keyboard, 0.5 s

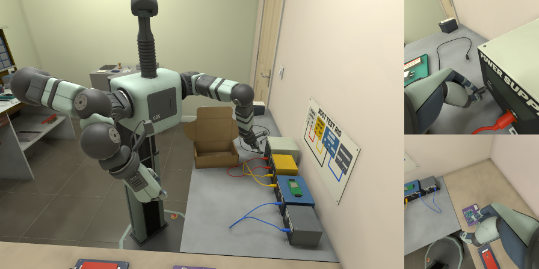R -99 404 457, 17 67 72, 50 57 -65, 13, tips 12 22 104, 12 59 105, 5 36 62, -8 34 56. L 329 739 1123, 50 85 -18, -6 -17 -98, 2, tips 13 -29 105, 13 -49 106, 5 -37 56, -8 -35 50. Base. Camera 788, 1 49 87, 100 -1 0

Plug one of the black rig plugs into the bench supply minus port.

L> d11 s2 x2 thumb 0 -1 -1 index 0 1 0 middle 0 -1 -1 ring 0 0 -1
